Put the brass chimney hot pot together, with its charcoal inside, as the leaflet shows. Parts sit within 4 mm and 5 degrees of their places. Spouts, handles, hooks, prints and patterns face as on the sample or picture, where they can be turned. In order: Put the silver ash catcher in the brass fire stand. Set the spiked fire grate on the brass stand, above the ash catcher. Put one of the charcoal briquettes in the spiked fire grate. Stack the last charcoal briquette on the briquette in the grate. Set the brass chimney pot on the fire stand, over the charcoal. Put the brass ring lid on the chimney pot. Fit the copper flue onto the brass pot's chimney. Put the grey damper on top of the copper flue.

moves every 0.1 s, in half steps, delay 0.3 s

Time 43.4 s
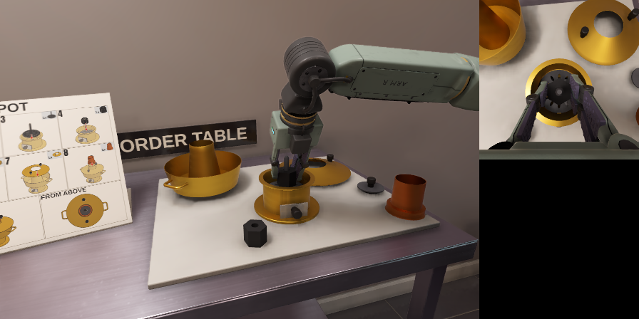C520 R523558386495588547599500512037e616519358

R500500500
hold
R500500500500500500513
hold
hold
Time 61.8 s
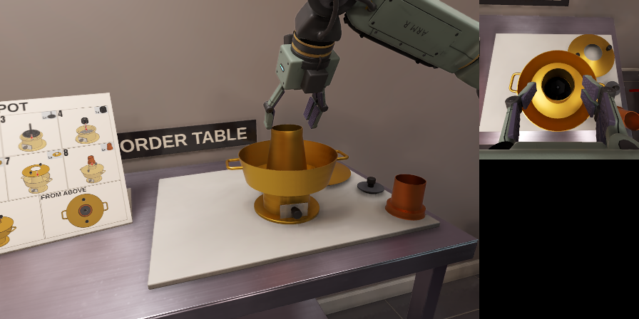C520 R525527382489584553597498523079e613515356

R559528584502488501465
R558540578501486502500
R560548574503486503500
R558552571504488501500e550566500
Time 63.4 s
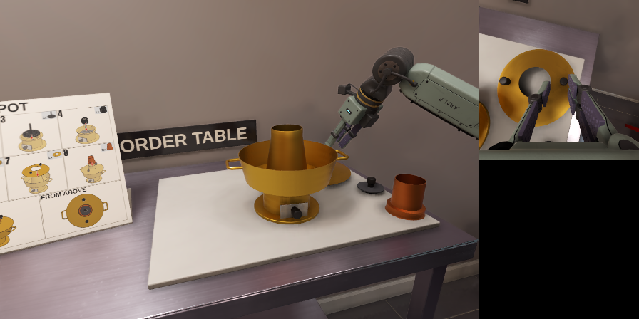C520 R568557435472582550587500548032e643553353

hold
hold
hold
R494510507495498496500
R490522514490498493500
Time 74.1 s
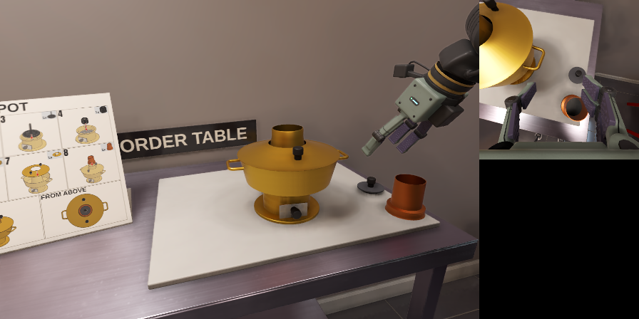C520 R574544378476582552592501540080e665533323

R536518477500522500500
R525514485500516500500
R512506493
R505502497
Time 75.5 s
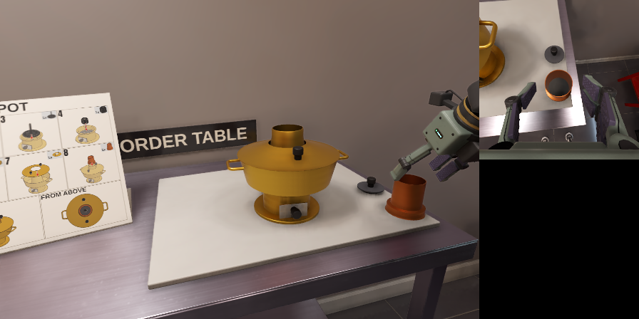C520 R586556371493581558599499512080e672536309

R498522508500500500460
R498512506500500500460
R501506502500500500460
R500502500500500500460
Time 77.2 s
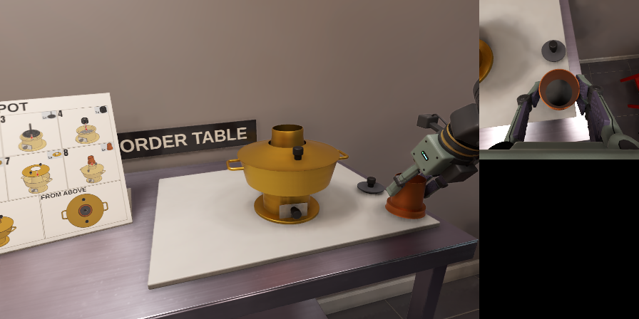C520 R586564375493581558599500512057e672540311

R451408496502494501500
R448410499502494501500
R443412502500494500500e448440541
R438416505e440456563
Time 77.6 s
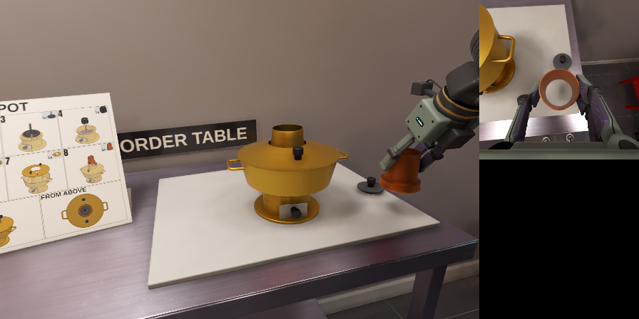C520 R579548374492582557599499515057e667529315

R431422509502498501500e433458564
R427432516502498501500
R419438520e421452548
R417448521502496501500e417466557
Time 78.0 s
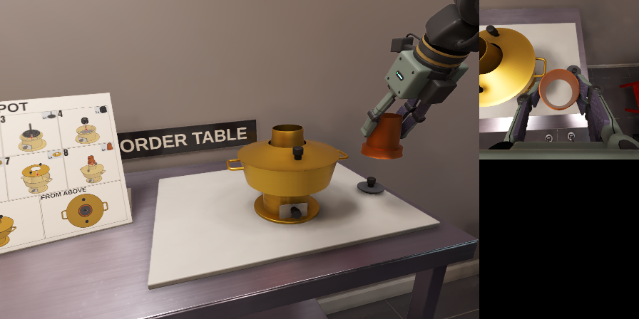C520 R567530375490582557598500519057e656517325

R410458523502494501500e412482564
R409472525502494501500e413490560
R403482526502492501500e409500561
R408492523500490500500e417508555
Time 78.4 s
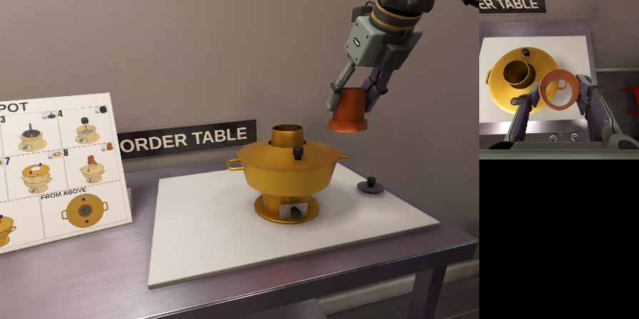C520 R550518379489581557598499521057e640508336

R419500520500490500500e432508538
R441502516501492502500
R459502511501494502500
R482500505
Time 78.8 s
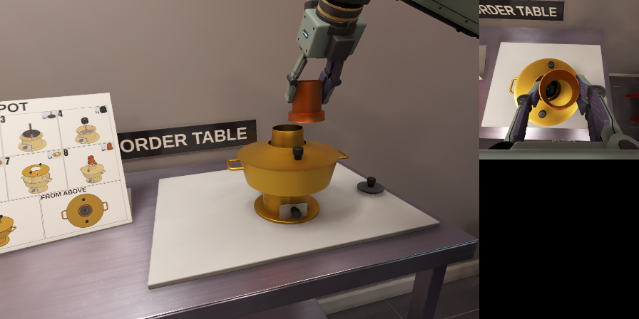C520 R531515384486582556596499526057e621507348

R495500503500498500500
hold
hold
hold
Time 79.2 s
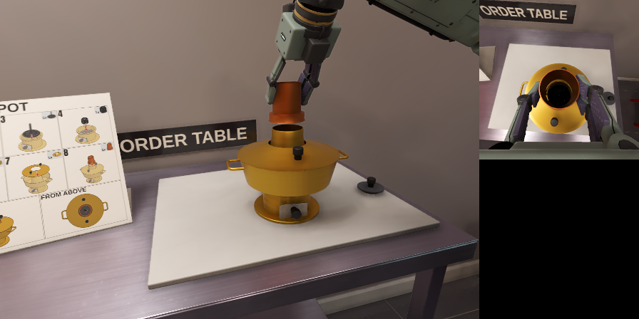C520 R523515386483581555596500530057e614507351

R501510498
R503522497502500499500
R502528499
R501524498500500500500
R498520499
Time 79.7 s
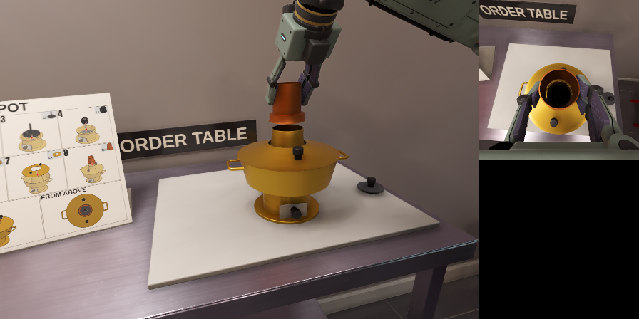C520 R523516386483582555595500530057e614508351

R500518500
hold
hold
R501500498
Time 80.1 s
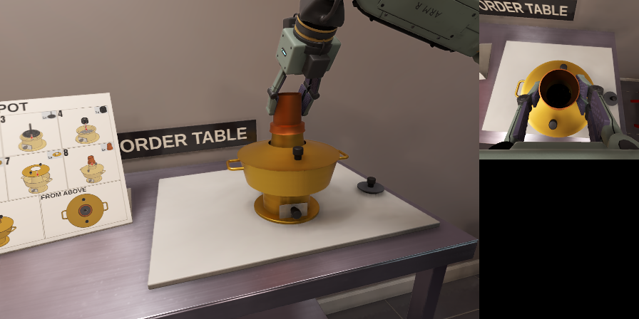C520 R523521385483581556595499530057e616509352

hold
R500500500500500500514
hold
hold
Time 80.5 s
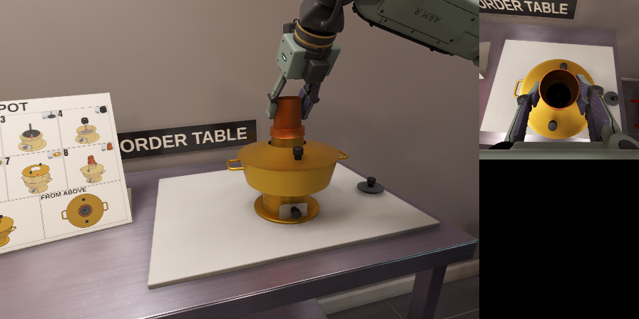C520 R524523385483581556595499530057e616510352

hold
hold
hold
R503482490
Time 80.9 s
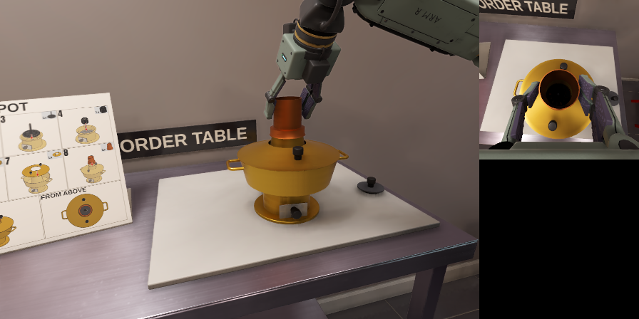C520 R524523385483581556595499530071e616510352

R506464479
R514442467
R525436464500502500471
R554456474500506500500e526490483
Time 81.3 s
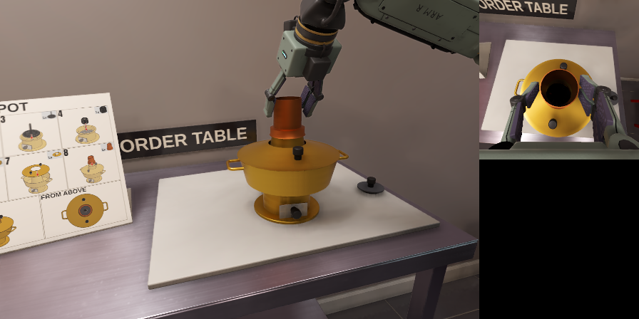C520 R524521384483581556595499530071e616510352

R582484491502512501500e554512487
R600512509502514501500
R604530516502516501500
R599544519502516501500
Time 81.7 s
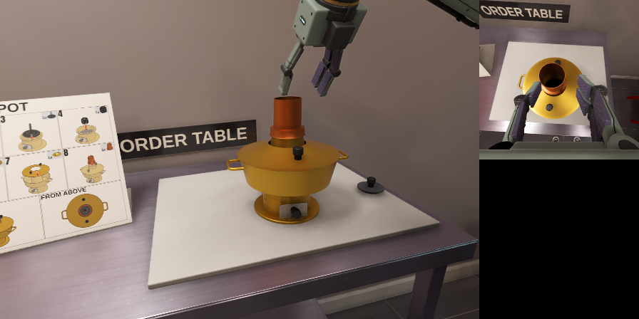C520 R532510378485581557596499527059e618505347

R592554521502514501500
R579566523500510500500e575548472
R568576524500508500500e571542463
R559588526500506500500e563550469
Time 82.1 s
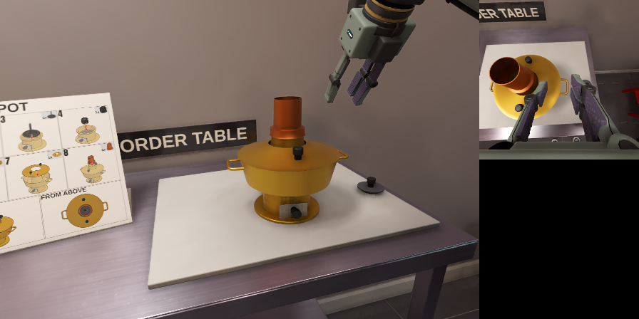C520 R552517381490580560599500517042e634513344

R553592526500504500500
R550596527500504500500
R548596527500504500500
R545590526
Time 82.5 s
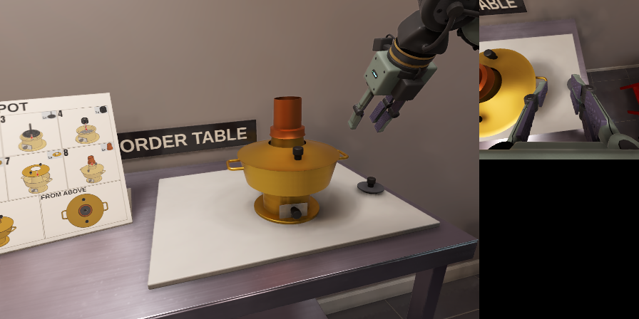C520 R566533386493579561599500512042e649523338

R539578524501502498500
R530560517
R520542510500502500500
R511520505
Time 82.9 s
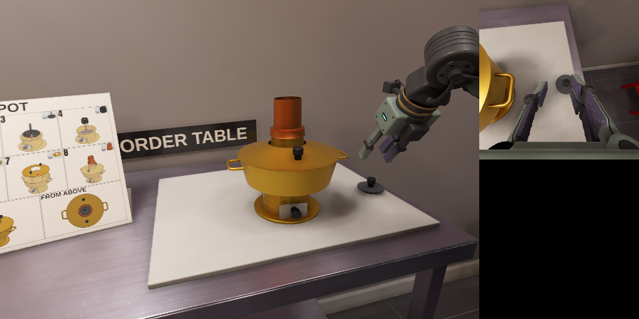C520 R576553392494579561600500510042e659538334

hold
hold
hold
hold
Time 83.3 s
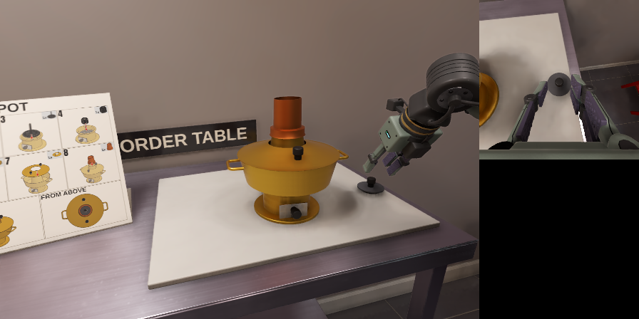C520 R580560394495579561600500509042e663544331

R500512508
R497526516
R498536522
R498536522500502500500
R499530518
R498522514500500500460
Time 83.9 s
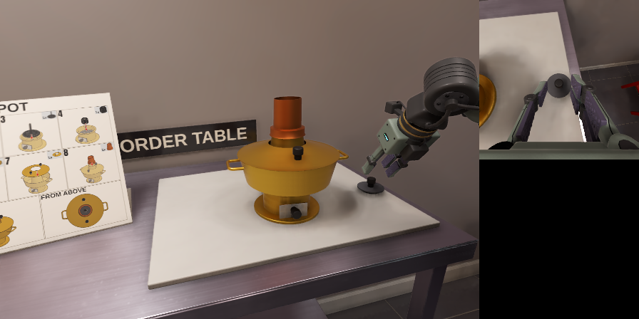C520 R579563396495579561600500509042e663546331

R500512508500500500460
R501506504500500500460
hold
hold
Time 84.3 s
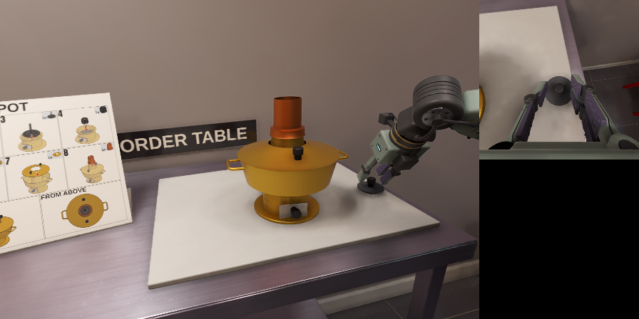C520 R579569400495579561600500508042e663549333

hold
hold
R499480498
R495458496
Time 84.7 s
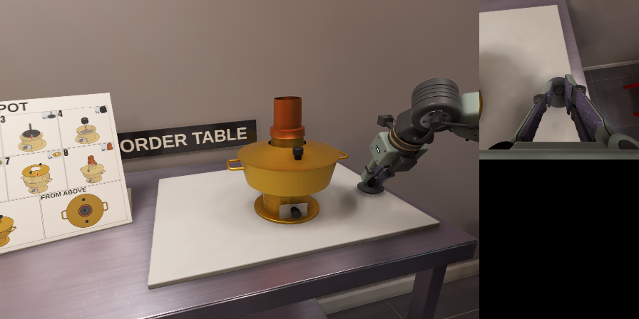C520 R579570400495579561600500508020e663549333

R485430495500498500500
R473412492
R465400490500498500500
R462396489502496501500e460438524
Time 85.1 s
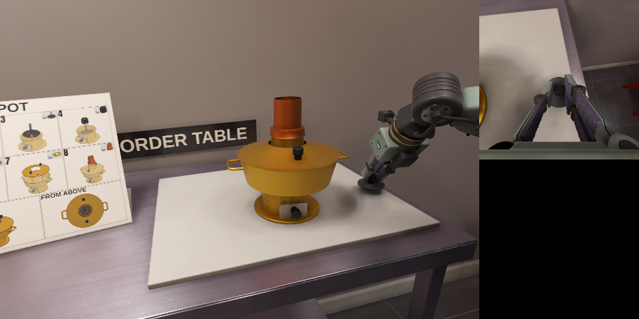C520 R579566400495579561600500508019e662547333

R459392490e455438524
R459394490500496500500
R460396488
R456396487502496501500
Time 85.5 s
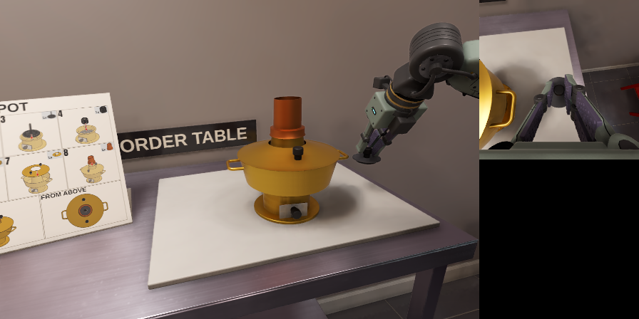C520 R572546398494579561599500510019e655535338

R448402485
R442416483502498501500
R431430480501496498500
R419438478
